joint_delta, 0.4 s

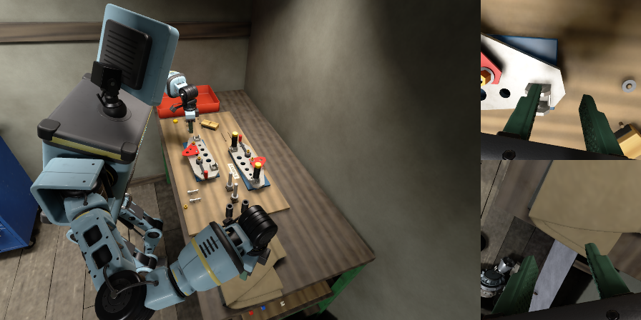R joints 109 61 -71 90 -91 106 -120, 508 -415 204, 0 0 -100, 52 86 0, 52. L joints 103 96 -84 140 -91 88 -127, 286 390 111, 0 -1 -100, -14 99 -1, 42. Torso joints 449. Base. Camera 401 -733 903, 11 74 -67, 99 -8 9

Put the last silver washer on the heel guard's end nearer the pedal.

R498500499499499499499500 L508628444417481457422500 B500500500
